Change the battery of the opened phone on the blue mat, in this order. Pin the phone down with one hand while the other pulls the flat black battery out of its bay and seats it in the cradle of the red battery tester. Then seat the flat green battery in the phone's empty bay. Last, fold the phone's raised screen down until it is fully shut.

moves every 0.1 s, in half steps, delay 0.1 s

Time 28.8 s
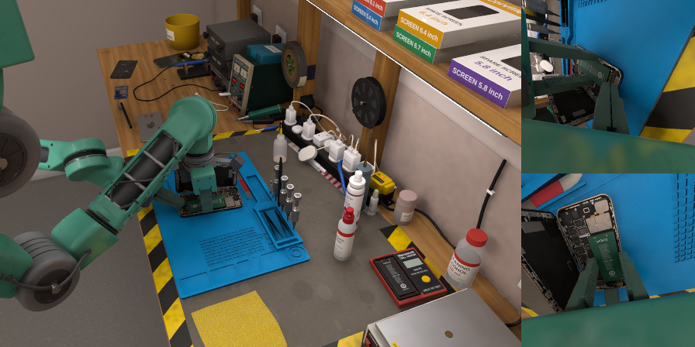C539 R470678439502600505525505403035e411645367 L460676438571567519435574482000e327640463

R497506497491500504500
hold
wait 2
R500500498500500500500
hold
hold
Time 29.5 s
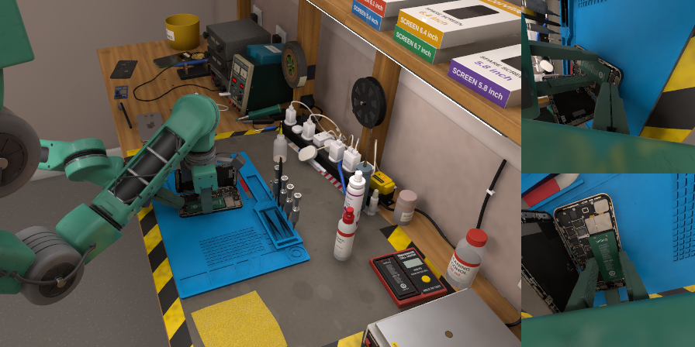C539 R470678439501600502525502403035e412644369 L460676438572567519435574482000e327640463

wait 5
R500500500500500500510
R500500500500500500507
hold
hold
hold
hold
R500502498
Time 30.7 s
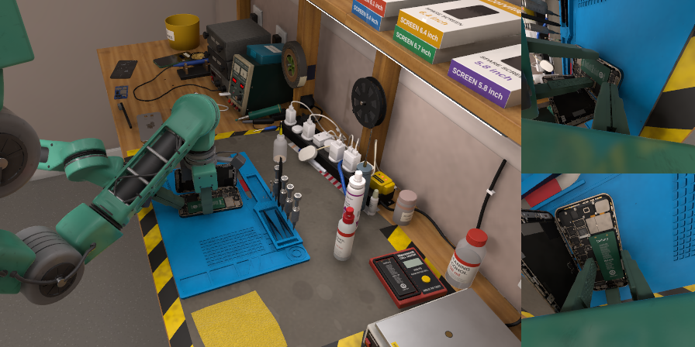C539 R470678439501600502525501403042e412644369 L460676438572567519435574482000e327640463

R500496498
R500492500
hold
hold
R500498498500500500460
R500498498500500500460
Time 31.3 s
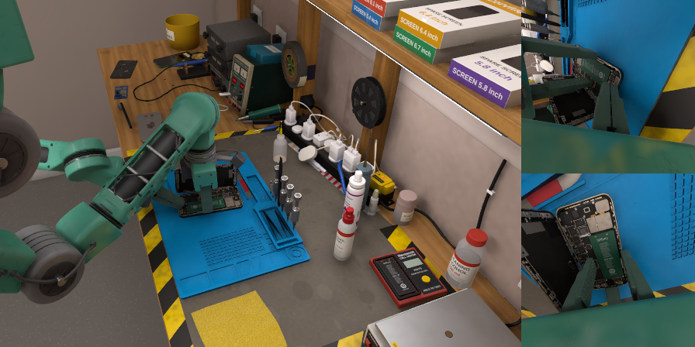C539 R470677439501600502525502403042e412643369 L460676438572567519435574482000e327640463

R500500500500500500460
R502500500
R502500500500500500460
hold
hold
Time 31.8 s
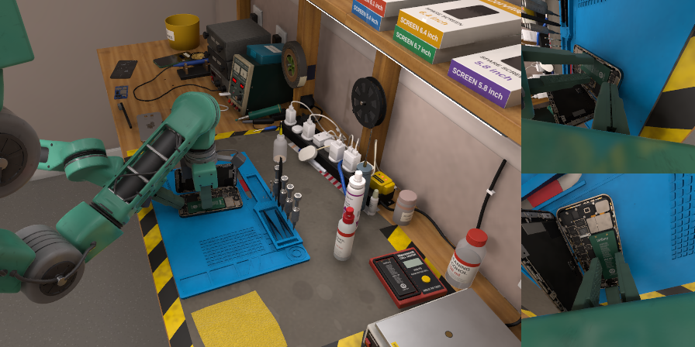C539 R470677439501600502525502403015e412643369 L459676438571567519435574482000e327640463

hold
hold
hold
hold
R500506500498500500500
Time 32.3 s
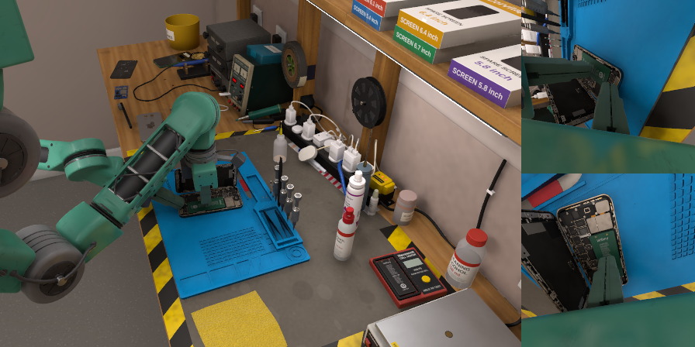C539 R470677439501600502525502403000e412643369 L459676438572567519435574482000e327640463

R500514500496498501500
R498522498
R497526495498500502500
R495522495
hold
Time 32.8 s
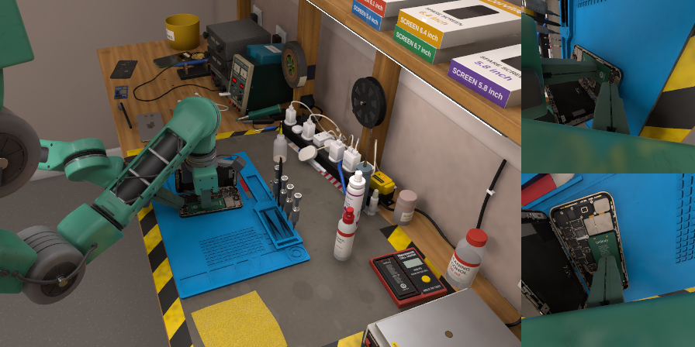C539 R470680439500600500525500403000e412644369 L459676438571567519435574482000e327640463

R495514495498500502500
hold
hold
R498496498500500502522 L500506500500500502500
R500478500500500500500 L498490500500500500500
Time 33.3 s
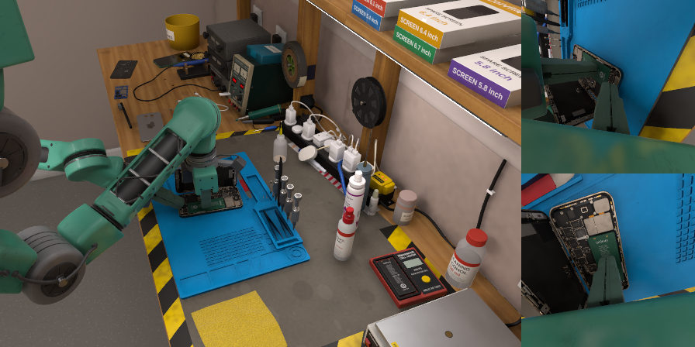C539 R470680439500600500525500403000e412644369 L459676438571568519435574483000e327640463

R502460502 L487478495e491508504
R503450507e508468510 L473468492e481514510
R506440511e511456515 L452462485e471516518
R506428518 L436454482500500500516e468510524
R504430528e511472515 L429448480499500506500e474508523
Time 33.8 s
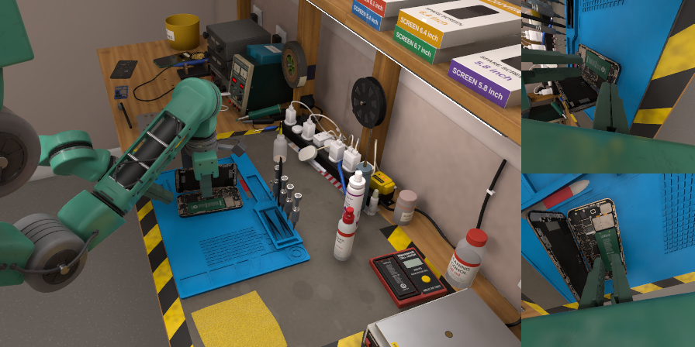C539 R471667441500600500525500403022e415636372 L451668436572567519435574482000e322643466

R502442537 L431448481497500514540e491508514
R500462545 L432444481495500523540e510506500
R498480549 L435442480491500531540e525502489
R495504540 L444452484492500529540e528496486
R496518526e505508513 L458464487495500523540e523498487
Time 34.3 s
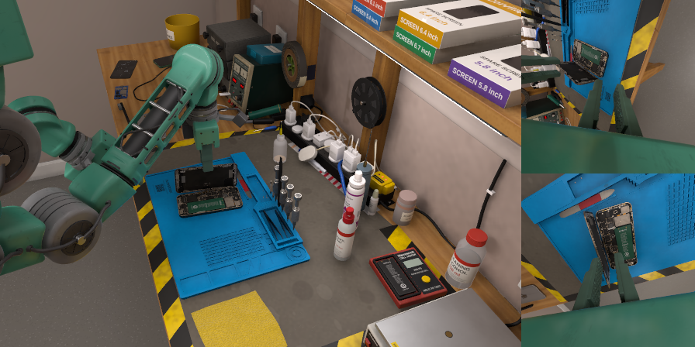C539 R471659451500600500525500403022e420631380 L435655432559580515423560479029e323644466

R497524514e501510504 L475480492497500514500
R500520502
R502514490
R507508477500500500506
R509510467
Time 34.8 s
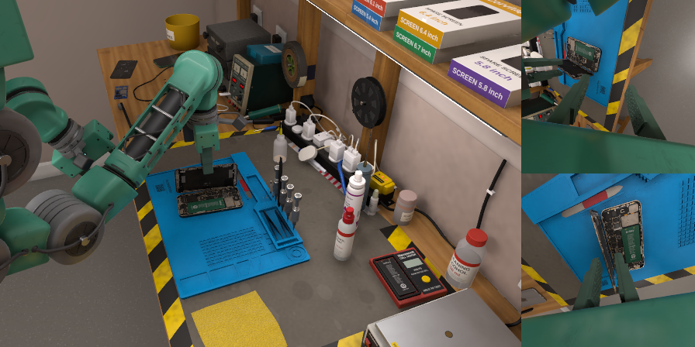C539 R471663451500600500525500403022e419633379 L432653431554583514420556479060e325644465

R510514463500500500515
R510520463
R507524467500500500517
R508526475
R504526482500500500511
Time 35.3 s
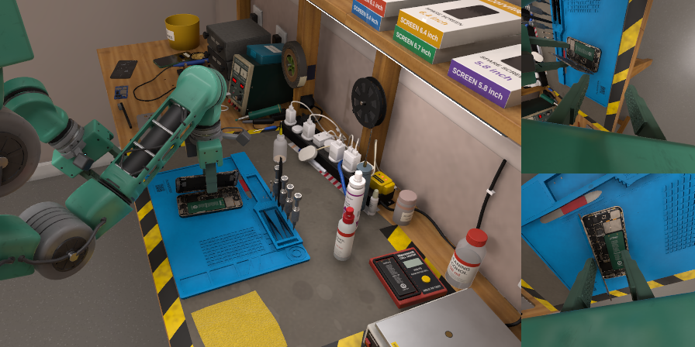C539 R473668443500600500525500403047e416636374 L432653431554583514420555479060e326644465

R503524488e492508488
R502524490e494506490
R502522490
R502520490
R503514488
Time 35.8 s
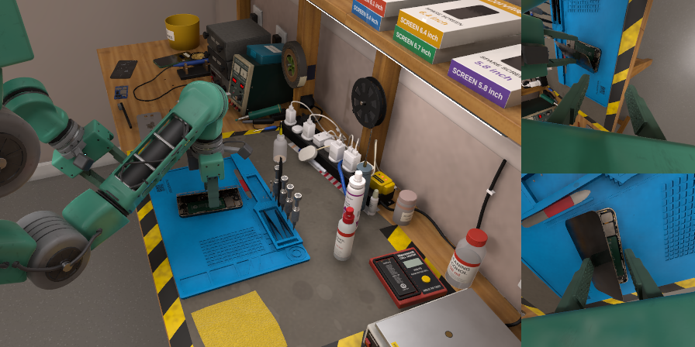C539 R474673440500600500525500403053e415638372 L432653431554583514420556479060e326644465

R503512486
R503510486
R503508488
R502506492
hold
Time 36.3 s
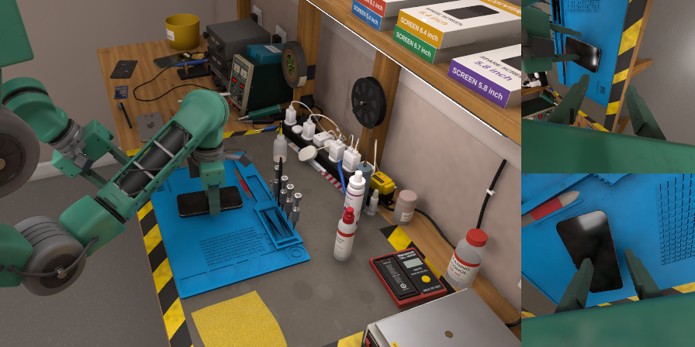C539 R474676437500600500525500403053e413639370 L432653431554583514420555479060e326644465

hold
R500500500500500500460
R500500500500500500460
R500500500500500500460
hold
R500500502500500500460
R500500500500500500462
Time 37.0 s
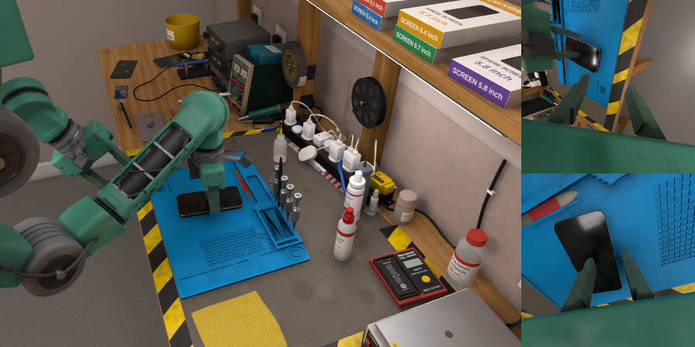C539 R474676437500600500525500403033e413640370 L432653431554583514420556479060e326644465

R500500500
hold
hold
hold
R500500502
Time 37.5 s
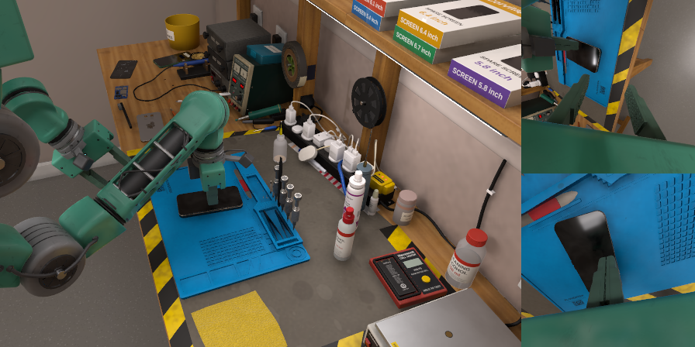C539 R474676437500600500525500403000e413640370 L432653431554583514420556479060e326644465

R497508505
R494514509
R494516507
R499512504
R500510500
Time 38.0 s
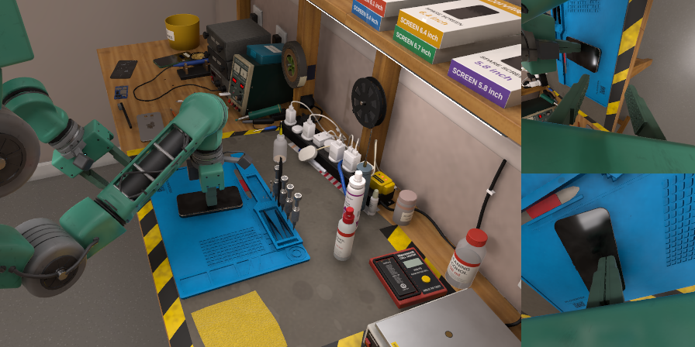C539 R473678438500600500525500403000e413641370 L431653431554583514420555479060e326644465

R500508500
R498504500
R498506498
R498508498
R497510497498500502500
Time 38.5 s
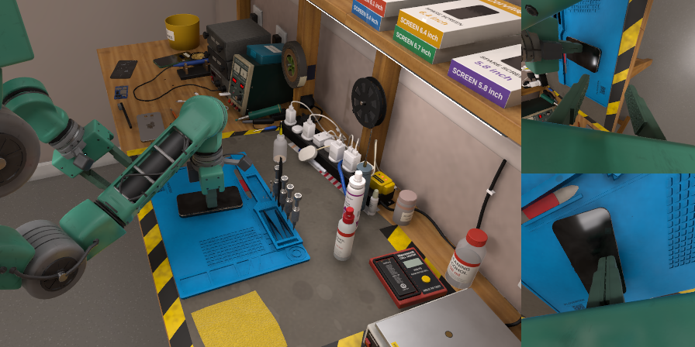C539 R473679438500600500525500403000e413641370 L432653431554583514420556479060e326644465

R497514495
R495516495
R495520495
R493522492
R493522492497500503500
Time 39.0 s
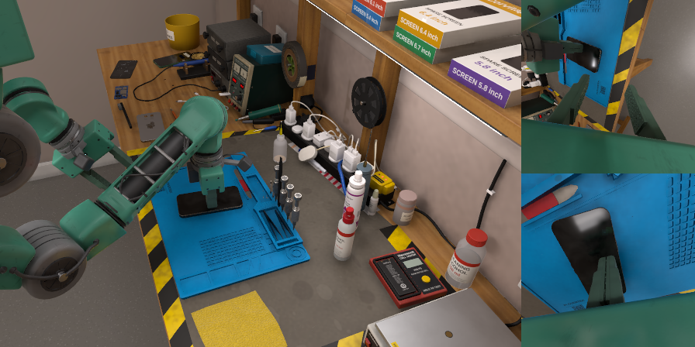C539 R473679438500600500525500403000e413641370 L432653431554583514420556479060e326644465

hold
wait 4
L496500499
hold
hold
hold
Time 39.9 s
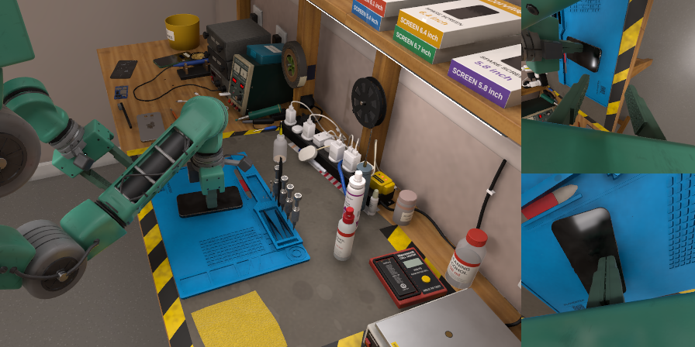C539 R473679438500600500525500403000e413641370 L432653431554583514420556479060e325644465

R497504495498500502514
R500484498500500500534
R500464500
R502444502500500498540
R500426502500500500540
R498410500500500500540
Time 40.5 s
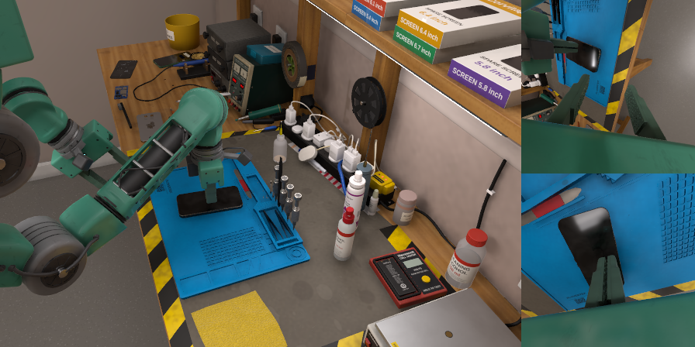C539 R473672438500600500525500403010e414637371 L431653431554583514420556479060e325644465

R498416498500500500540
R496438499500500500540
R496466499500500500540
R498486500500500500539
R500500500
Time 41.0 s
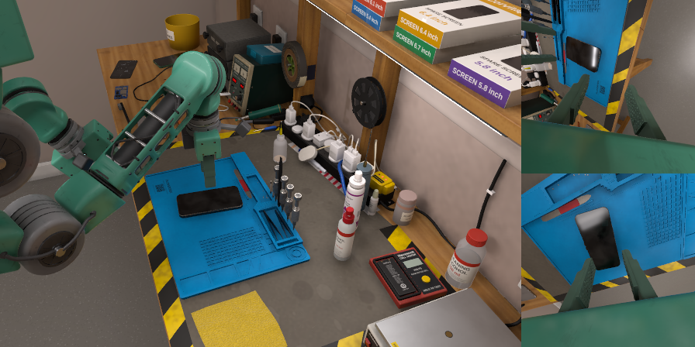C539 R473656438500600500525500403055e415628372 L431653431554583514420556479060e325644465

hold
hold
hold
hold
hold
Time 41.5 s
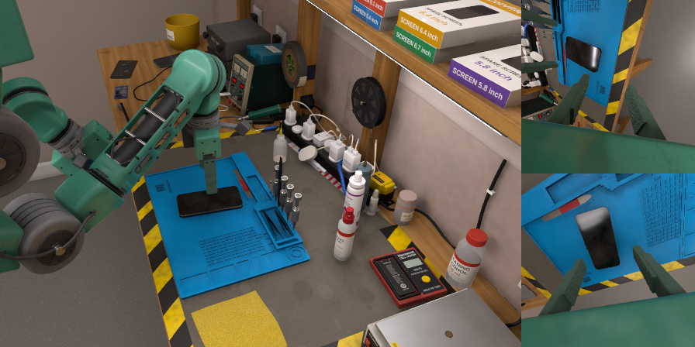C539 R473656438500600500525500403080e415628372 L431653431554583514420556479060e325644465

hold
hold
hold
hold
hold
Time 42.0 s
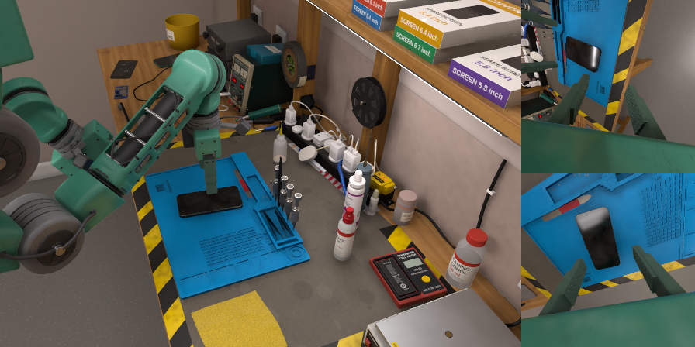C539 R473656438500600500525500403080e415628372 L431653431554583514420556479060e325644465

hold
hold
hold
hold
hold
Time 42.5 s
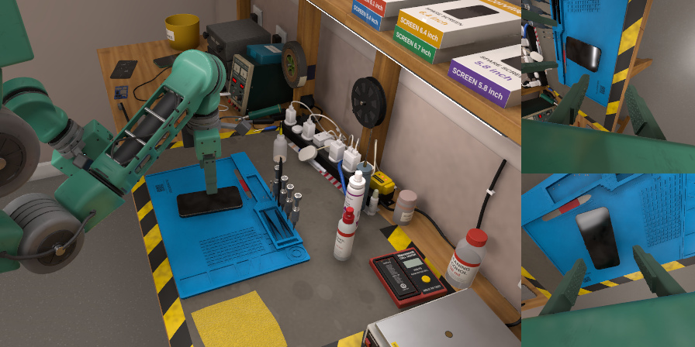C539 R473656438500600500525500403080e415628372 L431653431554583514420556479060e325644465

done
